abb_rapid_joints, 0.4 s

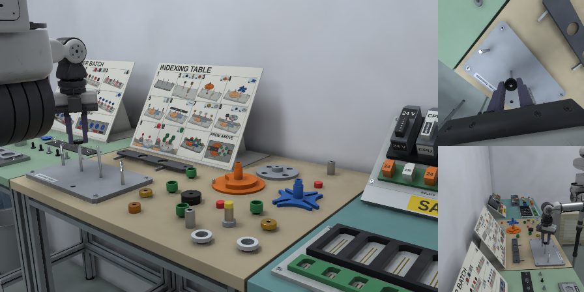R joints -98 100 91 100 80 87 120, 586 381 101, 0 0 -100, 85 -52 0, 25. Torso joints 595. Base. Camera -25 -594 368, 75 61 -26, 63 -78 -2
MoveAbsJ [-98.1,100.1,91.3,100.0,80.2,87.0,119.9], vmax, fine, tool0;
g_MoveTo 24.6;
Set_torso [594.6];
Set_base [0.0,0.0,0.0];

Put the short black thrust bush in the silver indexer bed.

MoveAbsJ [-97.9,97.6,94.3,100.5,83.3,84.4,119.4], vmax, fine, tool0;
g_MoveTo 16.0;
Set_base [-0.1,0.0,0.0];
